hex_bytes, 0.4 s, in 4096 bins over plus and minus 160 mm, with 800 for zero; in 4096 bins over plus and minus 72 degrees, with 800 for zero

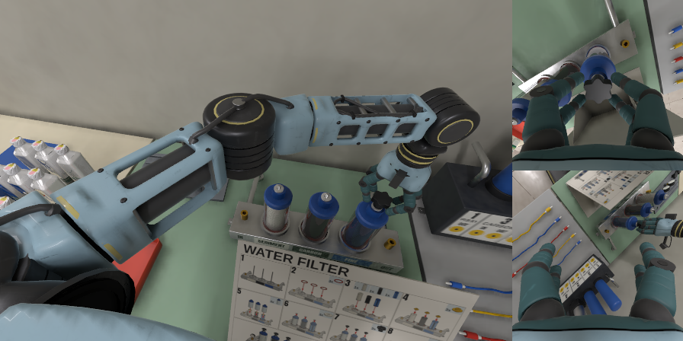R 528 251 32, -37 88 30, -59 -48 65, 112, tips 19 -66 131, 19 66 131, -19 66 131, -19 -66 131. L 279 444 292, 0 100 0, 75 0 -66, 35, tips 19 25 131, 19 -26 131, -19 -25 131, -19 25 131. Base. Head 25 50. Camera 1505, 0 76 64, 100 0 0

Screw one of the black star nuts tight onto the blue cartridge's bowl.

800800800800800800000800800800800800800800800800800800800800800800800800800F418037867D88008AA7C68008AA7CA80074B7C6800800800800800
